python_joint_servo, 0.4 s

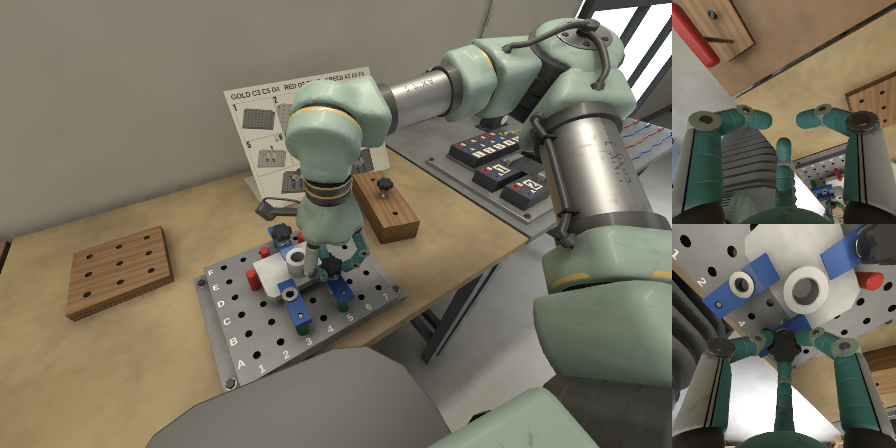R joints 115 35 -101 127 -102 97 -66, 369 -128 107, 0 -1 -100, 57 -82 1, 30, tips 0 -22 146, 20 11 146, -21 13 145. L joints 134 76 -102 113 -130 151 -11, 342 427 214, 0 0 -100, 98 19 0, 30, tips 0 23 133, 20 -12 132, -20 -12 132. Torso joints 248. Base. Head -22 43. Camera 101 -29 469, 68 -27 -68, -37 -93 0
right.servo_j([2.003, 0.612, -1.768, 2.215, -1.772, 1.702, -1.157])
right.gripper.move(0.030)
right.move_thumb(0.000, -0.022, 0.146)
right.move_index(0.020, 0.011, 0.146)
right.move_middle(-0.021, 0.013, 0.145)
left.servo_j([2.334, 1.330, -1.778, 1.964, -2.273, 2.627, -0.199])
left.gripper.move(0.030)
left.move_thumb(0.000, 0.023, 0.133)
left.move_index(0.020, -0.012, 0.132)
left.move_middle(-0.020, -0.012, 0.132)
torso.move(0.248)
base.move(0.000, 0.000, 0.000)
head.move(-0.382, 0.750)

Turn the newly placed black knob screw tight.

right.servo_j([1.950, 0.622, -1.698, 2.218, -1.815, 1.773, -0.226])
right.gripper.move(0.016)
right.move_thumb(0.000, 0.000, 0.135)
right.move_index(-0.007, -0.004, 0.129)
right.move_middle(0.002, -0.003, 0.132)
left.servo_j([2.336, 1.331, -1.778, 1.966, -2.274, 2.629, -0.200])
left.move_index(0.019, -0.011, 0.132)
head.move(-0.381, 0.750)
